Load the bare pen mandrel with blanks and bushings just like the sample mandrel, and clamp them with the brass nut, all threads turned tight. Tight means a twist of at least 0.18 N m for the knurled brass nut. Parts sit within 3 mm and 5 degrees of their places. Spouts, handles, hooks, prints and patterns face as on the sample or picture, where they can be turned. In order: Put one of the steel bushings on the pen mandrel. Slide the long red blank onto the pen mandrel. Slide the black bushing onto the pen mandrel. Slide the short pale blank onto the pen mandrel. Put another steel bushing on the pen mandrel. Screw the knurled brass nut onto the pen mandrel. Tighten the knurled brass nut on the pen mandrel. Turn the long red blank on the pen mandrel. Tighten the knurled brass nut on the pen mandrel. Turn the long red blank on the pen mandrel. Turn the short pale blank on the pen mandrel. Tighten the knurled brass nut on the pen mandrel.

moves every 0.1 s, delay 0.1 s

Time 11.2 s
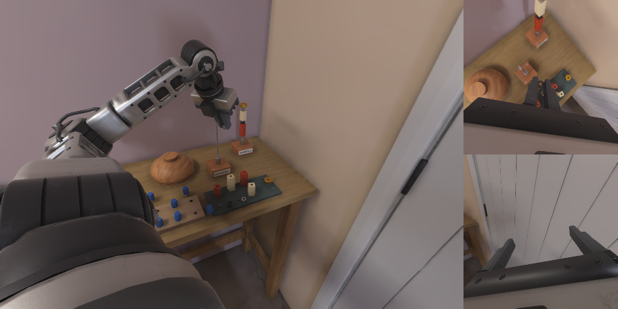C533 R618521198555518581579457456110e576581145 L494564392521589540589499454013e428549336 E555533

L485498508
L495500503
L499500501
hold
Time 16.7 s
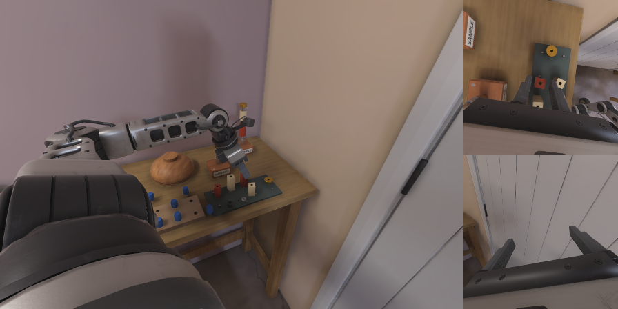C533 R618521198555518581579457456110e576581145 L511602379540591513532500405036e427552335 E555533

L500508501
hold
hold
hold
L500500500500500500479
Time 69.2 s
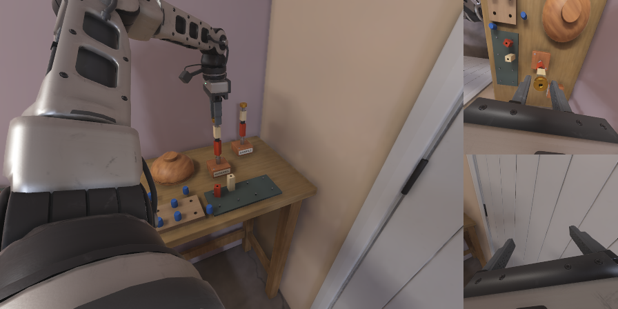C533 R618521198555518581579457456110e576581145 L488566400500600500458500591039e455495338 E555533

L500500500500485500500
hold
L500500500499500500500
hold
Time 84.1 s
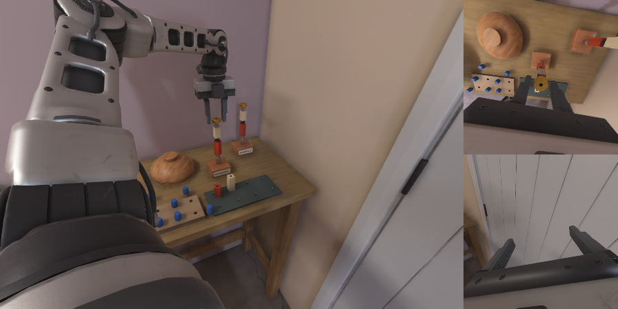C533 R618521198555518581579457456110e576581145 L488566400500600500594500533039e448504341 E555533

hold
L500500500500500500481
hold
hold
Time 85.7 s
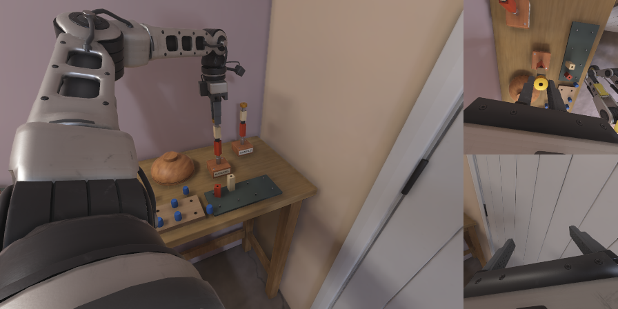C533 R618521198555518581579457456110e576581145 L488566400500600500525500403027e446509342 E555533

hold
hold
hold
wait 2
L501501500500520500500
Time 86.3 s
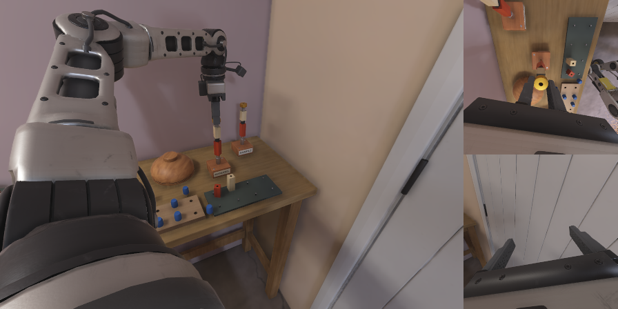C533 R618521198555518581579457456110e576581145 L488566401500600500520500402026e446509342 E555533

L501501500500535500500e499506502
L500501499500528500500
L500500499
L500500499500505501492
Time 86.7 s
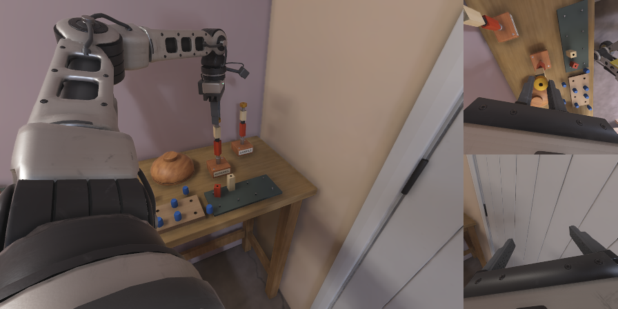C533 R618521198555518581579457456110e576581145 L488566400500600500490500401027e445510342 E555533

hold
hold
hold
hold
L500500499500501500540
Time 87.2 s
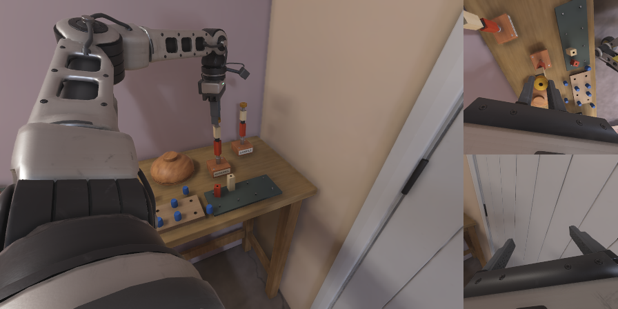C533 R618521198555518581579457456110e576581145 L488566400500600500487500401026e445510342 E555533

L500500499500501500540
L500500500500501500526
hold
L500496501500499500500
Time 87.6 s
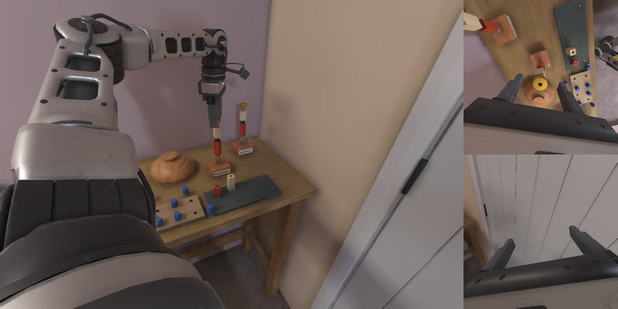C533 R618521198555518581579457456110e576581145 L488566400500600500486500401070e445510342 E555533

L500487500500497500500
L496478497500488500500
L489471492500473500500
L482473487500465500500
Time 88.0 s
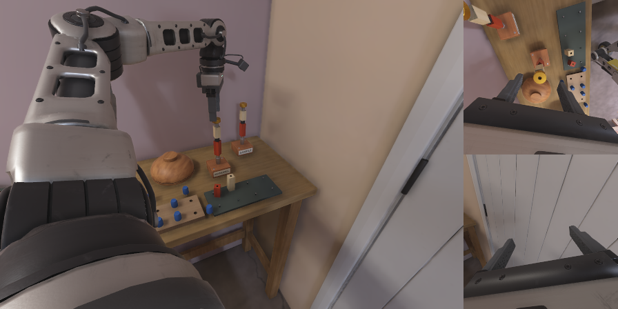C533 R618521198555518581579457456110e576581145 L487559399500600500500500400070e445508342 E555533

L478484483500467500500e472514492
L476494482500471500500e470527494
L477497483500473500500
L480497484499476500500e481517493
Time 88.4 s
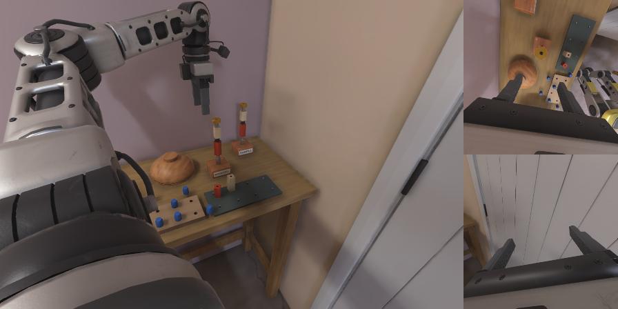C533 R618521198555518581579457456110e576581145 L477553392500600500546500411070e434513338 E555533

L482497486499479501500e483500488
L484497487500482501500e484487484
L486498490500485500500e487481483
L491499493499490500500e493484488
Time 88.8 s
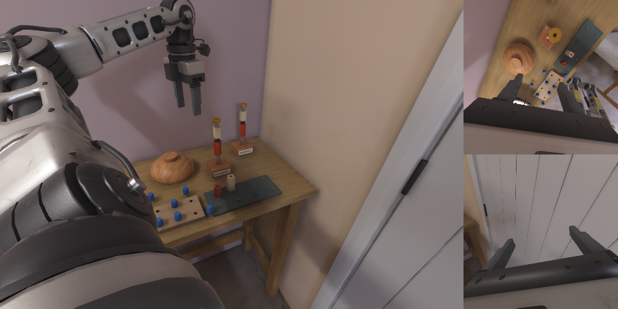C533 R618521198555518581579457456110e576581145 L470551386500600500571500429070e426515333 E555533

L496499497
L500500500500499500500
hold
L500500500500500500476
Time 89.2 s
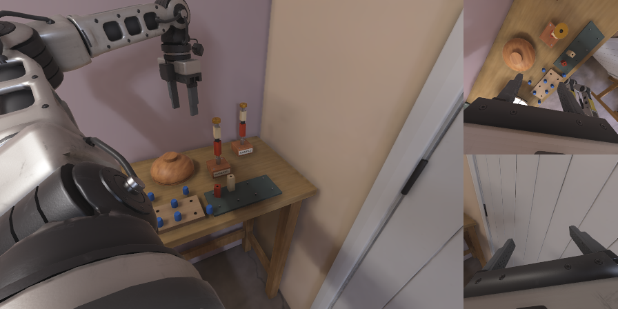C533 R618521198555518581579457456110e576581145 L468551385500600500576500434070e424511330 E555533

L502505501503500498500
L506514503507498495500
L511525505513495492500
L516536507519493488500
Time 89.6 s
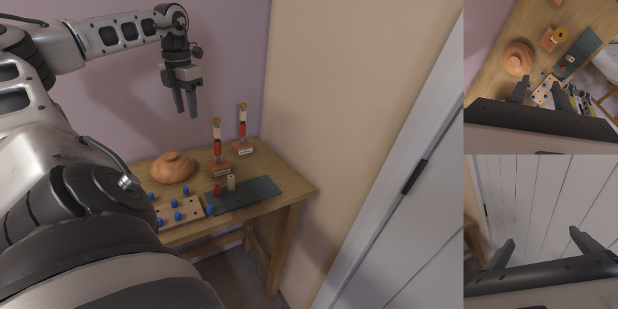C533 R618521198555518581579457456110e576581145 L470556386505600508577501436046e422512328 E555533

L519542508522493485500
L519543508522492484500
L517538508520493485500
L515531508518494487500
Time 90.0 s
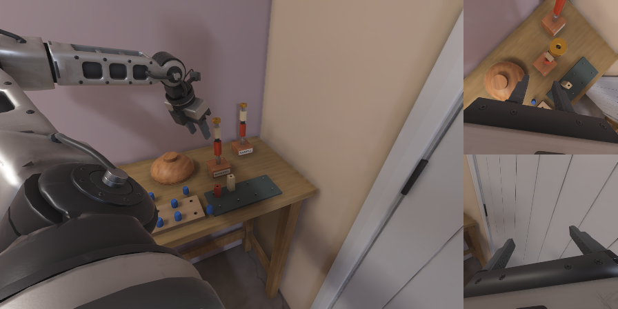C533 R618521198555518581579457456110e576581145 L478574390522589539584503446046e415511320 E555533

L513526507516494489500
L514525511512496491500
L517525520506499495500
L516521523
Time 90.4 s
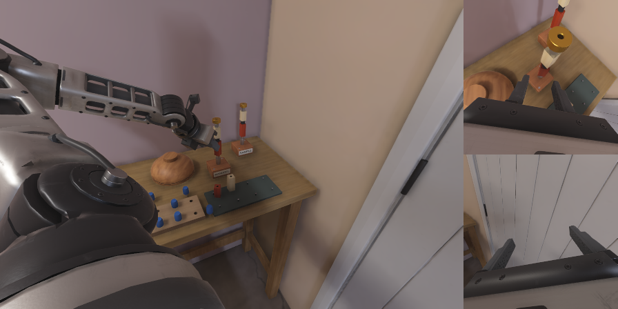C533 R618521198555518581579457456110e576581145 L484585394531575558588500452046e415513321 E555533

L511514519
L505507512
hold
L500500501
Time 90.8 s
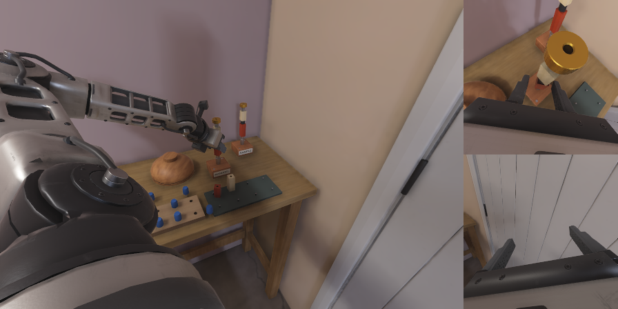C533 R618521198555518581579457456110e576581145 L488591401532575559588500452046e419520328 E555533

hold
hold
L500500500500500500469
hold
hold
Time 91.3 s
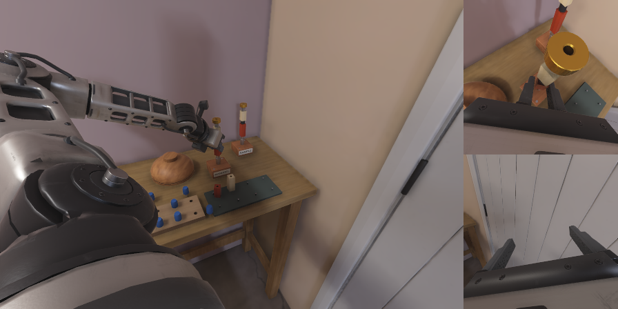C533 R618521198555518581579457456110e576581145 L489591401532575558588500452019e419520328 E555533

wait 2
L500500501500499500495
L500500500500501500500
L500500500500505500500
L500500500500511500500
L500500500500516500500
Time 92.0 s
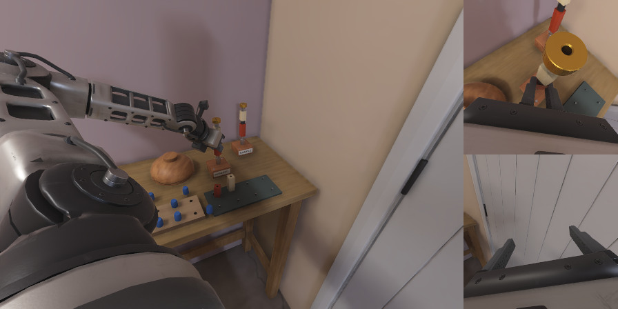C533 R618521198555518581579457456110e576581145 L489591401533575557586500450019e419520328 E555533

L500500500500499500500
hold
hold
hold
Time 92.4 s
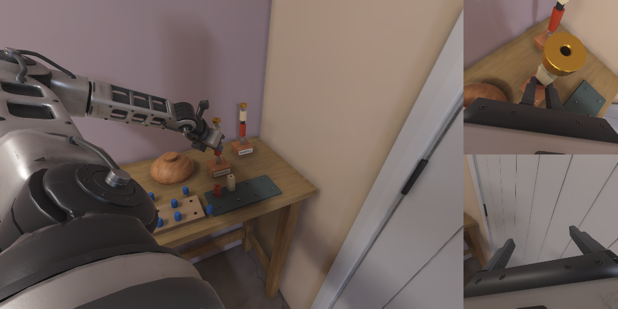C533 R618521198555518581579457456110e576581145 L489591401533575557586500449019e420519328 E555533

hold
L500500501500502499500
L500500501500503499500
L501500502500505499500
L501500502500507499500
L501500501500509499500
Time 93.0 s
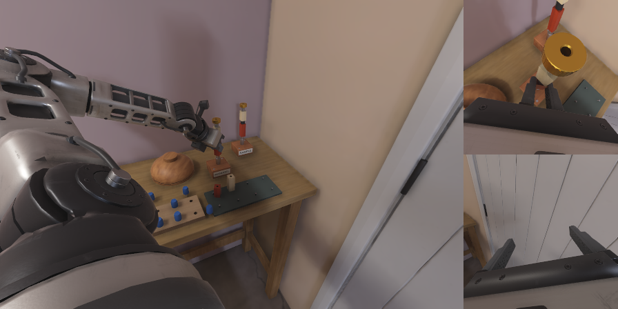C533 R618521198555518581579457456110e576581145 L489591401534575556586500448019e420519329 E555533

L501500501500510499500
L500501501500499500500
hold
L500501501
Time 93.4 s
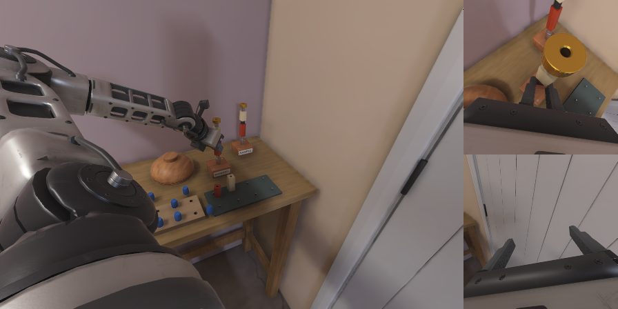C533 R618521198555518581579457456110e576581145 L489591401534576556585501447019e420518329 E555533

hold
hold
L500500500500500500500
hold
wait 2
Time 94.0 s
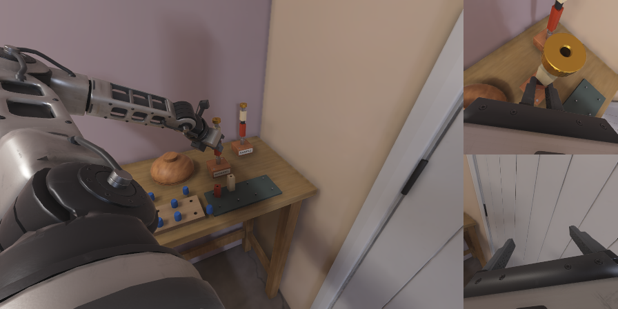C533 R618521198555518581579457456110e576581145 L489591401534576556585500448019e420519328 E555533

L500500500500500500500
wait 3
L500500500500500500539
hold
hold
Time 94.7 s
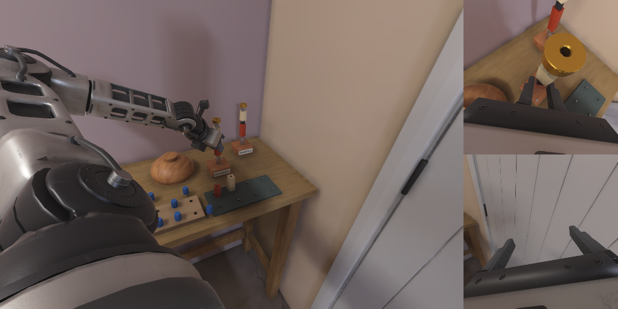C533 R618521198555518581579457456110e576581145 L489591401533576556586501448040e420519328 E555533

hold
hold
L501493501500501500500
L501483503500502500500
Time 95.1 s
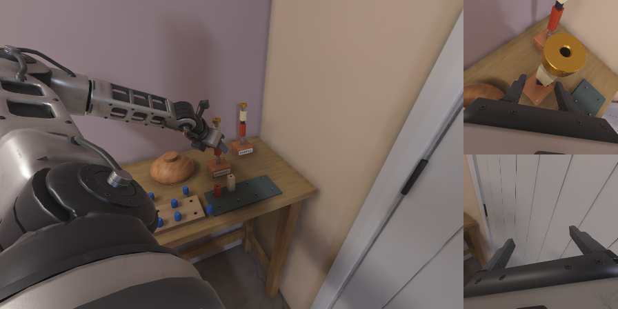C533 R618521198555518581579457456110e576581145 L489591401534576556585500448058e420519328 E555533

L501477504498507504500
L501478502495515510500
L502480500493522514500
L502482498491529518500
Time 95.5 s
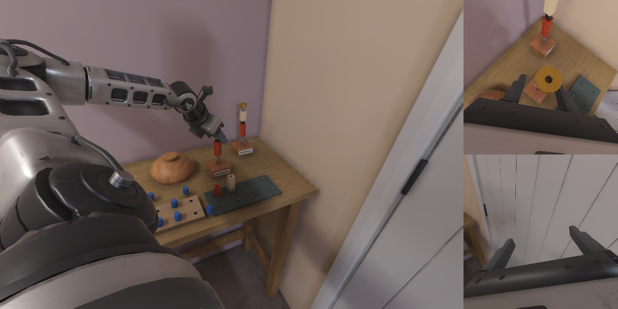C533 R618521198555518581579457456110e576581145 L489581402534582547576506435058e420517328 E555533

L501482497490533520500
L500482497489534521500
L498483498490533521500
L496484499490531521500
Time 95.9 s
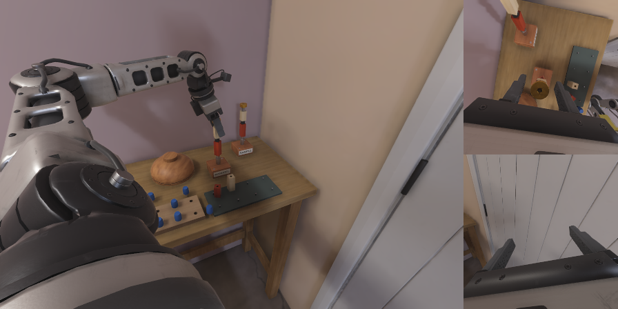C533 R618521198555518581579457456110e576581145 L489573401523595519534510407058e427526336 E555533

L496485499491528519500
L498488498493522515500
L498491499496515511500e524500509
L498495500498507506500
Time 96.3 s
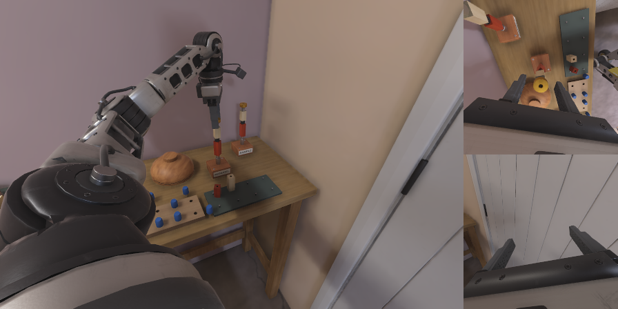C533 R618521198555518581579457456110e576581145 L488567400504600501495501400058e446542347 E555533

L499498501
hold
hold
L500500500501500500460
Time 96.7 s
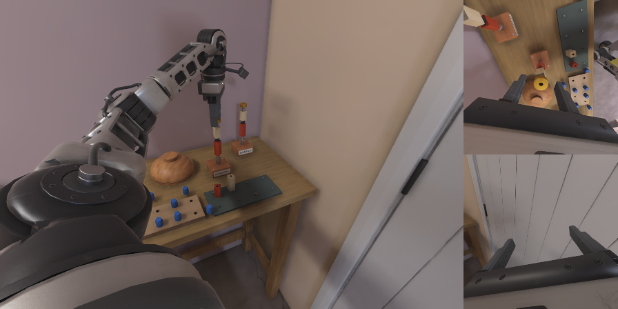C533 R618521198555518581579457456110e576581145 L488566401501600500492500400058e449540348 E555533

L500500500501500500460
L500500500500500500472
hold
L501500500500494500500e499497500
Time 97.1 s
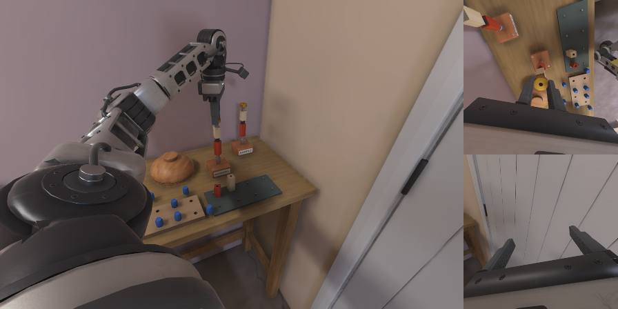C533 R618521198555518581579457456110e576581145 L488566401501600500491500400026e448540348 E555533

L500500500500475500500
L500500500499454500500
L500500500499444500500
L500500500499443500500
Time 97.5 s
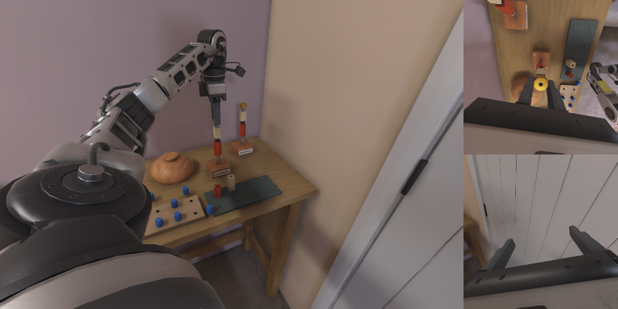C533 R618521198555518581579457456110e576582145 L488566401500600501534500406026e448540348 E555533

L500500500499443500500
L500499501499443500500e500497500
L500499501499443499500
L500499501499444499500
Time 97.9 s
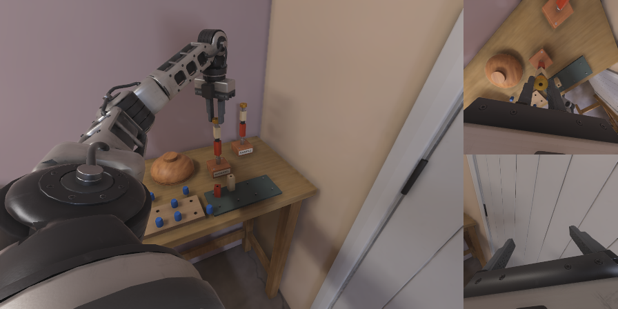C533 R618521198555518581579457456110e576581145 L488566400500600501593500462026e448540348 E555533

L500499501499444499500
L500499501500444499500
L500499501500445499500
L499499501500446499500
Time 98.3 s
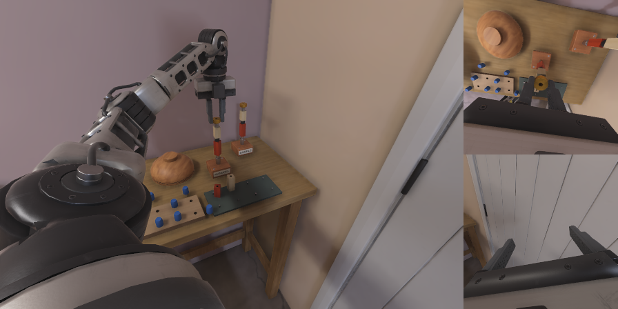C533 R618521198555518581579457456110e576581145 L488566400500600500590500543026e448540348 E555533

L499499501500445499500e497497499
L499499501500450499500
L499499501500470499500
hold
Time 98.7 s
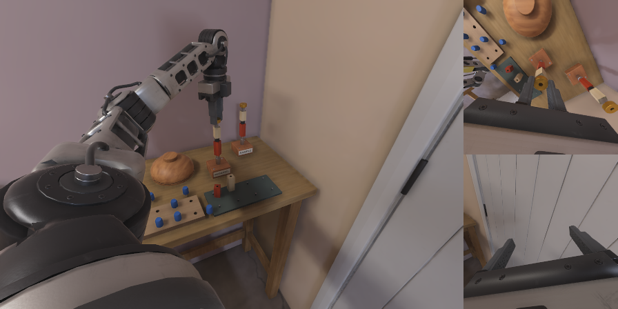C533 R618521198555518581579457456110e576581145 L488566400500600500537500593026e449540348 E555533

hold
L499499500500500499530
hold
L499500500
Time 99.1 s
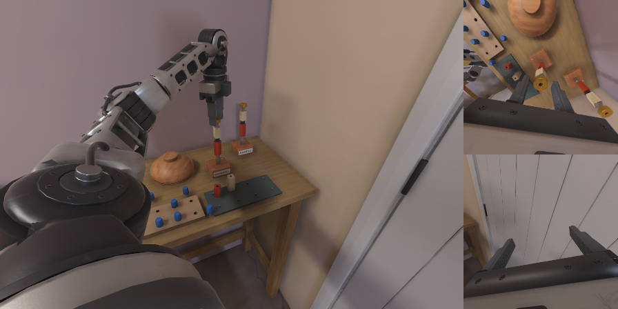C533 R618521198555518581579457456110e576581145 L488566400500600500533500594056e449540348 E555533

hold
hold
L500501501502505501500
L499504501506512502500
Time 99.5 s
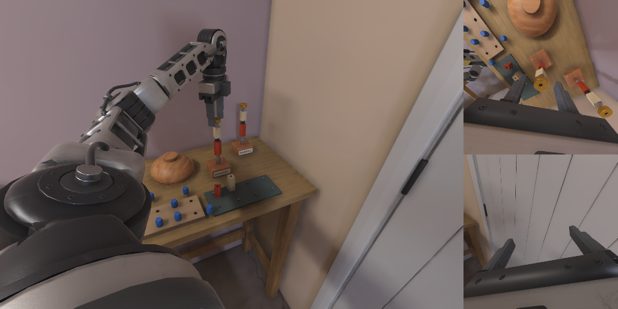C533 R618521198555518581579457456110e576581145 L488566401500600500534500594056e448540348 E555533

L499508501510521503500
L499511502514529505500
L499513503517534506500
L499513503517537506500
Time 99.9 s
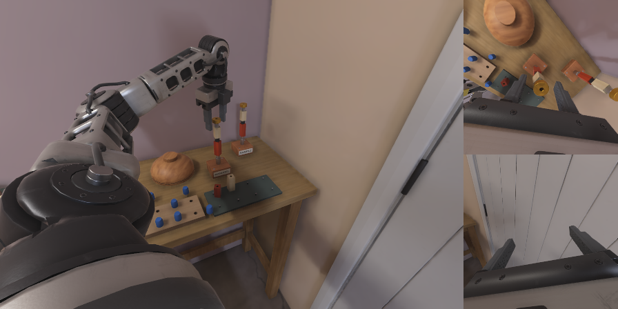C533 R618521198555518581579457456110e576581145 L488570401497598518565488575056e441538345 E555533

L500512502517537506500
L501512502517536506500
L501513502517537506500e476478481
L502512501518537506500e478480480
